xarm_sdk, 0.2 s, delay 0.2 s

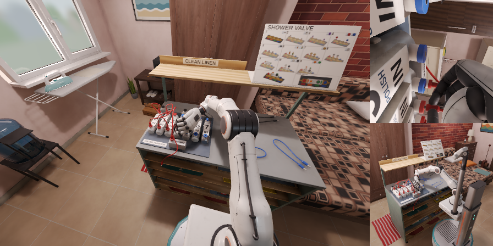R 558 368 950, -7 85 -52, -100 -4 8, 0, tips 20 52 154, 26 79 156, 9 64 89, -14 61 80, -31 59 73. Base. Head 14 43. Camera 21 175 1542, 71 17 -69, 23 -97 0
arm.set_servo_cartesian([558.2, 367.6, 950.4, 171.6, 58.3, -94.8])
arm.set_gripper_position(0)
arm.move_thumb(19.8, 52.2, 153.8)
arm.move_index(25.9, 79.1, 156.5)
arm.move_middle(9.3, 63.8, 89.2)
arm.move_ring(-14.0, 60.7, 79.8)
arm.move_little(-31.0, 59.1, 72.6)
base.move(0.0, 0.0, 0.0)
head.move(13.5, 43.4)

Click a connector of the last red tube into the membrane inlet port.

arm.set_servo_cartesian([556.9, 367.6, 934.5, 171.2, 58.0, -95.0])
arm.move_thumb(30.0, 82.5, 135.5)
arm.move_index(33.0, 49.8, 136.4)
arm.move_middle(9.3, 63.8, 88.8)
arm.move_ring(-14.3, 61.5, 79.4)
arm.move_little(-30.9, 59.1, 71.8)
